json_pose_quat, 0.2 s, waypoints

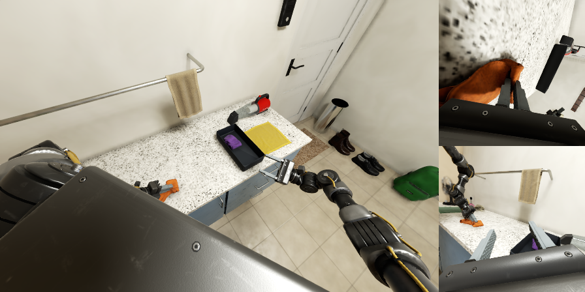R 539 -10 439, 0 100 9, 93 -3 38, 70. L 285 404 284, 71 -35 -61, 54 -27 79, 8. Base. Head 25 52. Camera 118 32 1040, 56 26 -79, 42 -91 0
{"right": {"position": [0.539, -0.010, 0.439], "rotation": [0.411, -0.377, -0.561, -0.612], "gripper": 0.070}, "left": {"position": [0.285, 0.404, 0.284], "rotation": [0.376, 0.761, 0.474, 0.235], "gripper": 0.008}, "base": [0.000, 0.000, 0.000], "head": [0.437, 0.908]}

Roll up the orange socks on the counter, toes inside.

{"left": {"position": [0.284, 0.404, 0.286], "gripper": 0.019}, "base": [0.000, 0.000, -0.001], "head": [0.435, 0.908]}
